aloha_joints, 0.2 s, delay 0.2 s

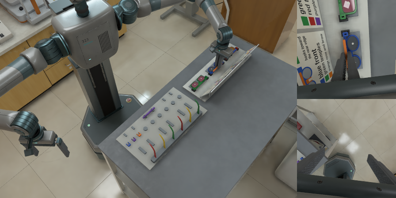R joints 112 73 -98 109 -79 100 -103, 503 -467 266, 0 0 -100, -64 -77 0, 128. L joints 70 84 -84 100 85 -76 -63, 471 601 40, 0 0 -100, -98 -17 0, 6. Torso joints 738. Base. Camera 1179 -359 1316, -50 30 -81, 59 80 -7
[1.221, 1.465, -1.464, 1.747, 1.487, -1.334, -1.105, 0.05, 1.960, 1.276, -1.707, 1.906, -1.383, 1.752, -1.803, 1.00, 0.738, 0.000, 0.000, 0.000]

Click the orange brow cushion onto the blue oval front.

[1.219, 1.469, -1.465, 1.757, 1.485, -1.332, -1.098, 0.00, 1.960, 1.277, -1.707, 1.907, -1.383, 1.752, -1.803, 1.00, 0.738, 0.000, 0.000, 0.000]
